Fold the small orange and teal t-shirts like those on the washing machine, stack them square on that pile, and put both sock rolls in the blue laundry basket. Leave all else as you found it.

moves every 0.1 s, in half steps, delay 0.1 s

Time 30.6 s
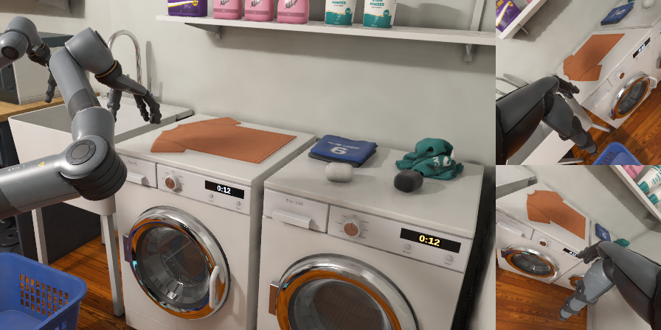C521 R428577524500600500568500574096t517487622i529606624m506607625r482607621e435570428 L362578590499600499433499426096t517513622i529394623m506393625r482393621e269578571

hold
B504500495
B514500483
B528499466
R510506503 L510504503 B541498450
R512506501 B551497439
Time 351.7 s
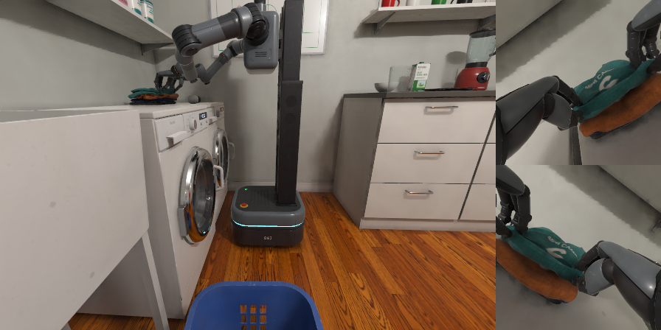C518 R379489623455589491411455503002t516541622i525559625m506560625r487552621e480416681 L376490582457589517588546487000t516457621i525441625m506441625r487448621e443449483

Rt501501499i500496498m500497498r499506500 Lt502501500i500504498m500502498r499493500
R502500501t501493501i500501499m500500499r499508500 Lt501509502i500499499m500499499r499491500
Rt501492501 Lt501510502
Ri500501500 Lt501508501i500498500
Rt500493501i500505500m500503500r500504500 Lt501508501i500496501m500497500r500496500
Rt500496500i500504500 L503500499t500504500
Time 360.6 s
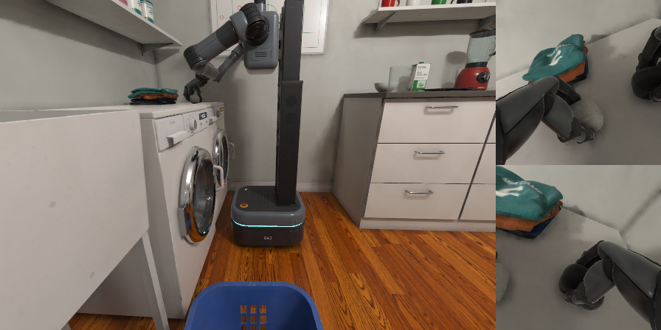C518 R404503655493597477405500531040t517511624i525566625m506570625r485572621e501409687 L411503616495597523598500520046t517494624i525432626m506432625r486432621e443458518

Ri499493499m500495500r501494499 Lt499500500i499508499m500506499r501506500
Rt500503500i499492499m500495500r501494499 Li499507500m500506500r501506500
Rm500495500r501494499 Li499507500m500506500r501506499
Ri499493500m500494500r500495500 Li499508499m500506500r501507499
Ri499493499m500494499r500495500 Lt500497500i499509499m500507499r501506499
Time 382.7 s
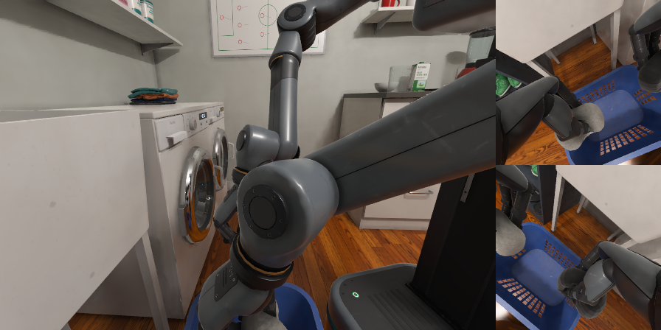C518 R498579345535593490407534487012t518520623i524548624m506548625r487550622e534461407 L501579304533593515594466503013t516483623i523454623m506453625r487451621e577475270

hold
R500502500 L500502500
R500508500e500510500 L500508500e501510498
R500516500e498516499 L500516500e501518498
R500522500e498522499 L500522500e501524498
R500526500501500498500e500528500 L500528500e501528498
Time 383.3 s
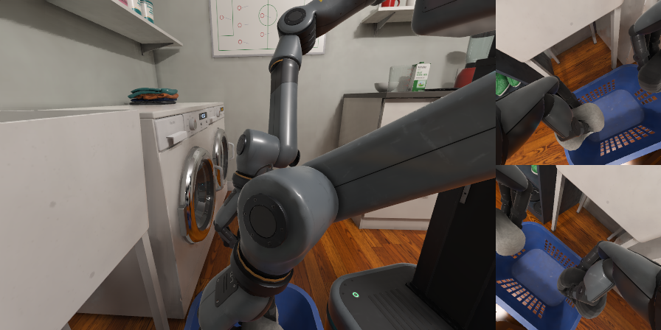C518 R497583344535593490407534487012t518520623i524548624m506548625r487550622e534464407 L501583304533593515594466503013t516483623i523454623m506453625r487451621e577478270

R500534500e500536500 L502536501e501536498
R500540500e500542500 L500540500e500540500
R500546500e503546499 L500544500e499542504
R500552500e506550496 L500550500e499544510
R500548500e504546495 L500548500e499544508
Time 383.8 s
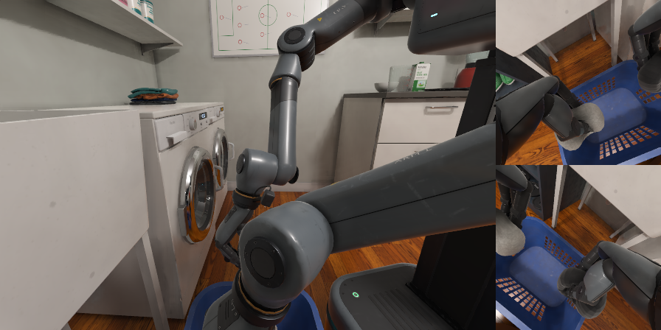C518 R498593345536593491407535487012t518520623i524548624m506548625r487550622e535473407 L501593305533593515594466503013t516483623i523454623m506453625r487451621e577487271

R500540500e500540500 L500542500e499540502
R500536500e497538501 L500538500e499538497
R500538500e497538501 L500538500e501540498
R500540500e500540500 L500538500e501542498
R500540500e500542500 L500540500e500542500
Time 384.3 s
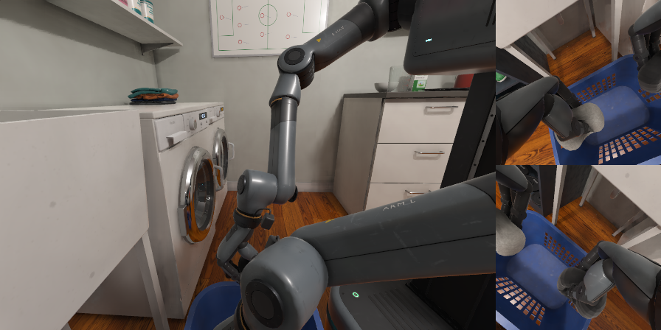C518 R498606345536593491407535487012t518520623i524548624m506548625r487550622e535487406 L501606305533593515594466503013t516483623i523454623m506453625r487451621e577500272

R500542500e500542500 L500542500e499542502
R500540500e500540500 L500540500e500542500
R500540500e500540500 L500540500e500540500
R500540500e500540500 L500540500e500540500
R500538500e499540502 L500538500e501540498
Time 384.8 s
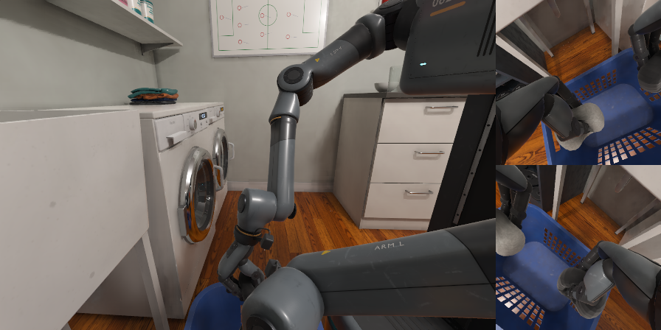C518 R498617345536593491407535487012t518520623i524548624m506548625r487550622e535498406 L501617305533593515594466503013t516483623i523454623m506453625r487451621e577512272

R500540500e500542500 L500540500e500540500
R500542500e501542498 L500542500e499540502
R500540500e500540500 L500540500e499540502
R500538500e500540500 L500540500e500540500
R500538500e500540500 L500538500e500540500
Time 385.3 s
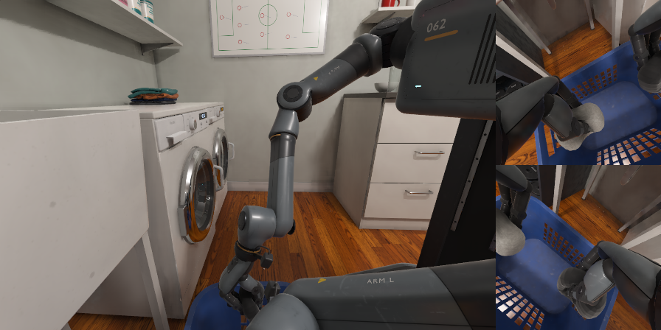C518 R497627345536593491407535487012t518520623i524548624m506548625r487550622e535507406 L501627304533593515594466503013t516483623i523454623m506453625r487451621e577520272

R500538500e500540500 L500538500e500540500
R500540500e500540500 L500540500e500540500
R500538500e498538499 L500538500e499540497
R500538500e497538501 L500538500e499540497
R500542500e500542500 L500542500e500542500
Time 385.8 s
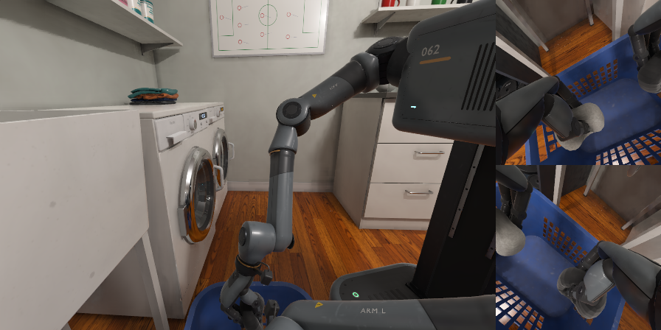C518 R498638345536593491407535487012t518520623i524548624m506548625r487550622e535518406 L501638305533593515594466503013t516483623i523454623m506453625r487451621e577531272

R500542500e500542500 L500540500e500542500
R500542500e500542500 L500540500e500540500
R500538500e499540502 L500540500e501540498
R500540500e499542502 L500540500e500542500
R500540500e500542500 L500540500e500542500
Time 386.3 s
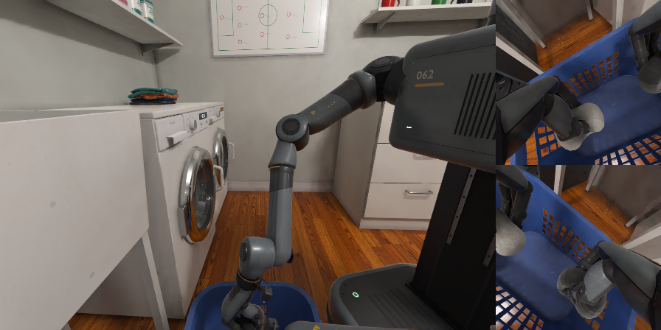C518 R497650345536593491407535487012t518520623i524548624m506548625r487550622e535532406 L501650305533593515594466503013t516483623i523454623m506453625r487451621e577545272

R500542500e500540500 L500542500e500540500
R500544500e501542498 L500544500e499542502
R500542500e500542500 L500542500e500542500
R500540500e499540502 L500540500e500542500
R500540500e499540502 L500540500e501542498
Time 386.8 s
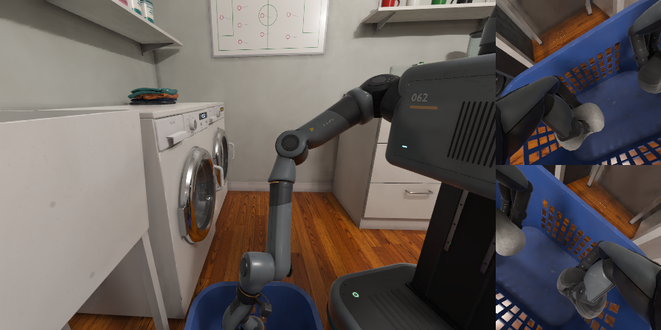C518 R498662345536593491407535487012t518520623i524548624m506548625r487550622e535543406 L501662304533593515594466503013t516483623i523454623m506453625r487451621e577556272

R500540500e499542502 L500542500e501542498
R500542500e500544500 L500542500e500542500
R500542500e501542498 L500542500e500542500
R500540500e500540500 L500540500e501542498
R500536500e497538503 L500536500e502540494
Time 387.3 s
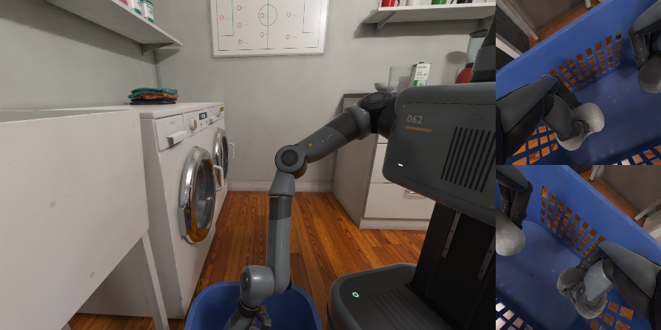C518 R498672345536593491407535487012t518520623i524548624m506548625r487550622e535552406 L501672305533593515594466503013t516483623i523454623m506453625r487451621e577566272

R500530500e494534506 L500530500e501538490
R500524500e496526505 L500524500e501530492
R500518500e499518502 L500518500e501520498
R500512500e501512498 L500510500e499510502
hold
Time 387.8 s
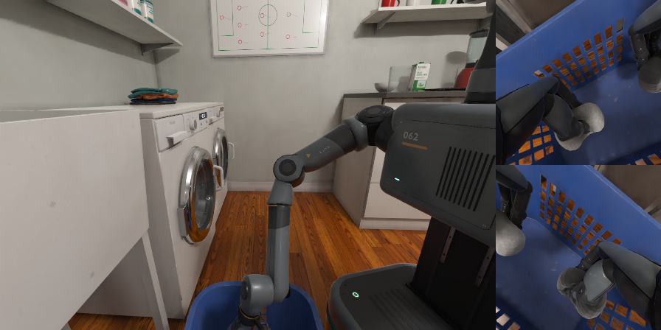C518 R497679345536593491407534487012t518520623i524548624m506548625r487550622e534560407 L501679304533593515594466503013t516483623i523454623m506453625r487451621e577574270

L500502500
hold
hold
hold
R500504500 L502504501
R500516500e500516500 L500516500e501516498
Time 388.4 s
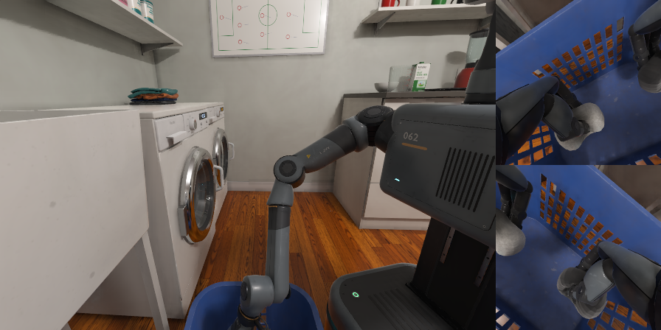C518 R497679345536593491407534487012t518520623i524548624m506548625r487550622e534561407 L501679304533593515594466503013t516483623i523454623m506453625r487451621e577575270

R502532501e499532502 L500530500e501532498
R502544501e502544501 L500544500e499542502
R500550500e504548495 L500550500e499544508
R500550500e504548495 L500550500e499546508
R498544499e503544499 L500544500e499542504
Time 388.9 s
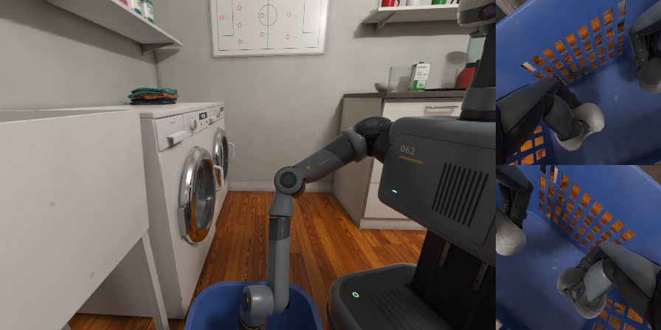C518 R498690345536593491407535487012t518520623i524548624m506548625r487550622e535570407 L501690305533593515594466503013t516483623i523454623m506453625r487451621e577583271

R498538499e500540500 L500538500e500540500
R500538500e499538502 L500538500e501540498
R500538500e499538502 L500540500e501540498
R500538500e499540502 L500540500e501540498
R500532500e496534505 L498532499e501536492
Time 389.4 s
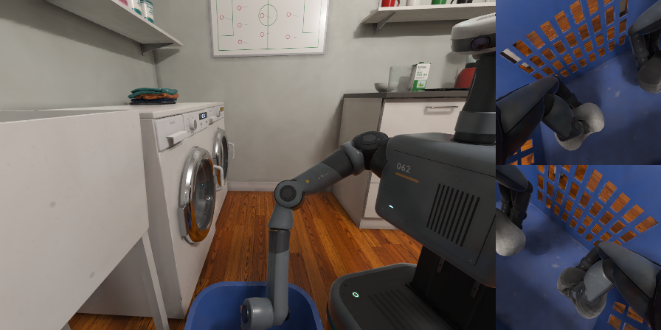C518 R498702345536593491407535487012t518520623i524548624m506548625r487550622e535583407 L501702305533593515594466503013t516483623i523454623m506453625r487451621e577597272

R500518500e494520506 L498516499e502526488
L500504500
hold
hold
hold
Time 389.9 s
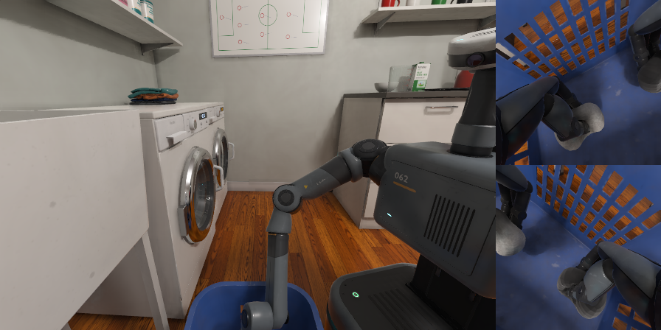C518 R498704345536593491407534487012t518520623i524548624m506548625r487550622e534586407 L501704304533593515594466503013t516483623i523454623m506453625r487451621e577600270

hold
Rt500513499i500497499m500501500r500504501 Lt501487499i500501500m500498500r500495501
Rt499496502i502521504m500524503r498523504 Lt500503502i502477505m500475504r498478504
Rt500481502i504544503m500546501r496542502 Lt500518501i504454503m500453501r496459502
Rt500475500i504544500m500546498r496540499 Lt501524499i504453500m500454498r496459499
Rt500477498i503533497m500531496r498526497 Lt501522498i503465496m500469496
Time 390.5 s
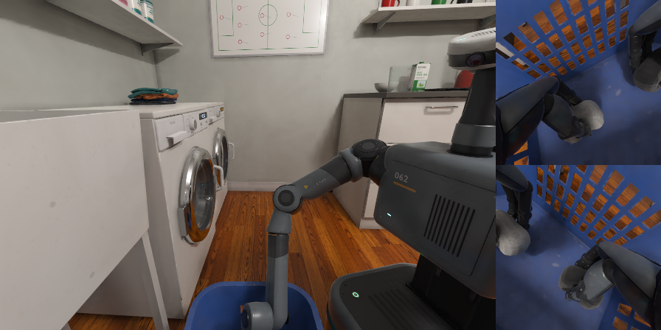C518 R498704345536593491407535487055t517509626i526579629m506581628r485580626e534586407 L501704305533593515594466503054t516493625i526425629m506419628r485421625e577600270

Rr499512497 Lt500512498i502481496r499487497
Rt500495499r499507498 Lt500504499r499492498
Li501495498
Lr500497499
hold
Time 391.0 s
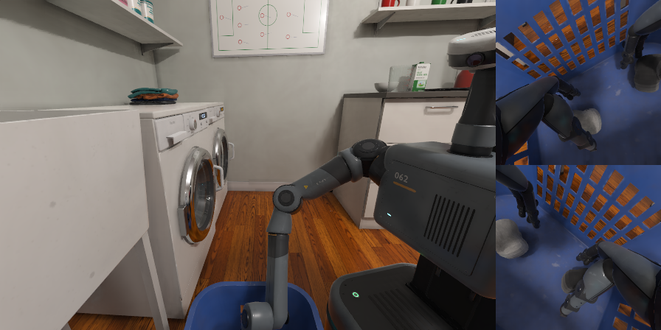C518 R498704345536593491407535487093t517492623i528599626m506602624r483601621e534586407 L501704305533593515594466503092t517509623i528402626m506398624r482398621e577600270

hold
hold
hold
hold
hold
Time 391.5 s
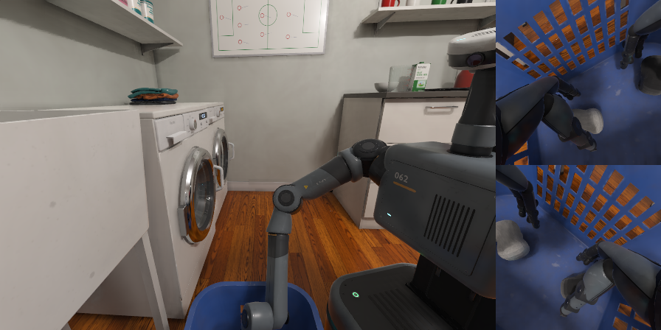C518 R498704345536593491407535487093t517491623i528600626m506602624r483601621e534586407 L501704305533593515594466503092t517509623i528403626m506398624r482398621e577600270

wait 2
R500496500 L500496500
R500492500e501492498 L500492500e500490500
R498484499e501484498 L501484498e499482502
R500478500e501478498 L500478500e499476502
R500472500e500472500 L500472500e499472502
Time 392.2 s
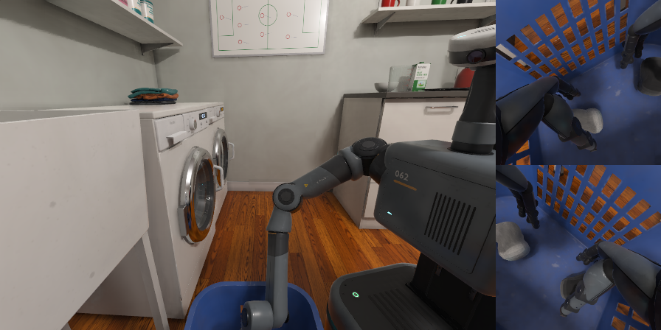C518 R497702344536593491407535487093t517491623i528600626m506602624r483601621e534584407 L501702304533593515594466503092t517509623i528403626m506398624r482398621e577598270

R500466500e500466500 L500466500e499466502
R500460500e500460500 L500460500e500460500
R500456500e499458504 L500456500e501458496
R500448500e495452507 L500448500e503456492
R500452500e497454503 L501452498e502456494
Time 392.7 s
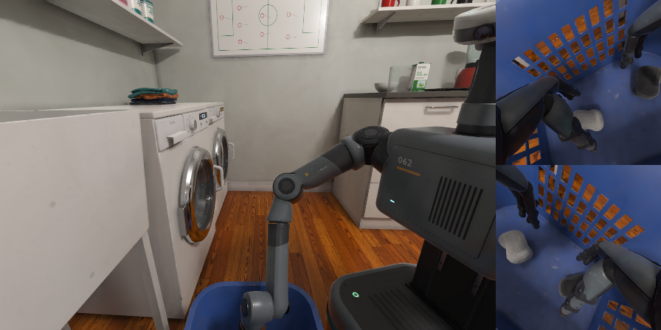C518 R498692344536593491407534487093t517491623i528600626m506602624r483601621e534574408 L501692305533593515594466503092t517509623i528403626m506398624r482398621e577588270

R500456500e500456500 L500456500e501458498
R500460500e500460500 L500460500e499460502
R499456502e499458502 L500458500e500458500
R500458500e500458500 L500458500e500458500
R500460500e501460498 L500460500e499460502
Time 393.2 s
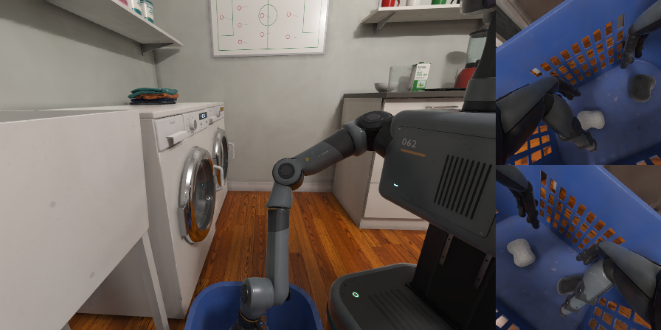C518 R498680345536593491407535487093t517491623i528600626m506602624r483601621e534562408 L501680304533593515594466503092t517509623i528403626m506398624r482398621e578577269

R500460500e501460498 L500460500e499460502
R500458500e500458500 L500458500e500458500
R500458500e501458498 L500458500e500458500
R500458500e500458500 L500458500e500458500
R500460500e500460500 L500460500e500458500
